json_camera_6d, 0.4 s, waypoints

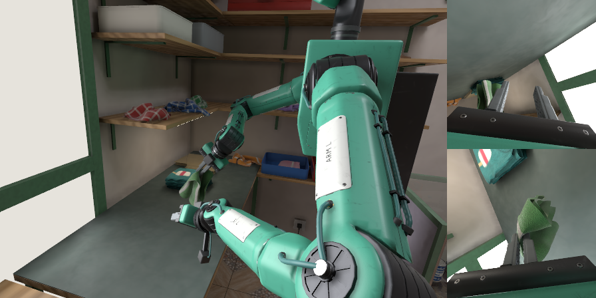R -94 90 1007, -60 62 51, 64 75 -16, 7. L -123 214 747, -59 24 77, -78 -43 -46, 46. Base. Camera 1387, 5 -96 -28
{"right": {"position": [-0.094, 0.090, 1.007], "rotation": [0.476, -0.231, 0.849, 0.643, 0.749, -0.157], "gripper": 0.007}, "left": {"position": [-0.123, 0.214, 0.747], "rotation": [-0.222, 0.871, -0.438, -0.779, -0.428, -0.457], "gripper": 0.046}, "base": [0.000, 0.000, 0.000]}

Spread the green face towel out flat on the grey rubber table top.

{"right": {"position": [-0.084, 0.093, 1.018], "rotation": [0.591, -0.179, 0.786, 0.619, 0.725, -0.301], "gripper": 0.006}, "left": {"position": [-0.123, 0.214, 0.747], "rotation": [-0.222, 0.871, -0.438, -0.779, -0.428, -0.457], "gripper": 0.046}, "base": [0.000, 0.000, 0.001]}
